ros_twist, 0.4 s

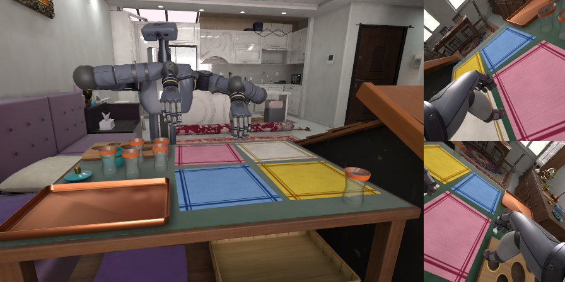R 524 -56 127, 3 5 -100, 97 -25 1, 58, tips 15 10 124, 21 83 125, 4 85 125, -12 85 122, -28 86 109. L 591 157 70, 0 -6 -100, -97 25 -1, 55, tips 15 -12 124, 21 -82 125, 4 -82 125, -12 -82 122, -27 -84 109. Base. Camera 1399 -272 286, -89 37 -26, 38 93 0

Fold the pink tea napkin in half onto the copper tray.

right_twist: {linear: {x: 0.014, y: 0.005, z: -0.083}, angular: {x: 0.01, y: -0.03, z: -0.01}}
right_gripper: {position: 0.045}
right_thumb: {thumb_x: 0.000, thumb_y: 0.015, thumb_z: -0.001}
right_index: {index_x: 0.000, index_y: -0.007, index_z: 0.000}
right_middle: {middle_x: 0.000, middle_y: -0.008, middle_z: -0.001}
right_ring: {ring_x: 0.000, ring_y: -0.004, ring_z: 0.000}
right_little: {little_x: 0.000, little_y: 0.000, little_z: 0.000}
left_twist: {linear: {x: 0.002, y: -0.004, z: -0.018}, angular: {x: 0.01, y: -0.02, z: 0.00}}
left_gripper: {position: 0.055}
left_thumb: {thumb_x: 0.000, thumb_y: 0.000, thumb_z: 0.000}
left_index: {index_x: 0.000, index_y: 0.000, index_z: 0.000}
left_middle: {middle_x: 0.000, middle_y: 0.000, middle_z: 0.000}
left_ring: {ring_x: 0.000, ring_y: 0.000, ring_z: 0.000}
left_little: {little_x: 0.000, little_y: 0.000, little_z: 0.000}
cmd_vel: {linear: {x: 0.000, y: 0.000}, angular: {z: 0.000}}
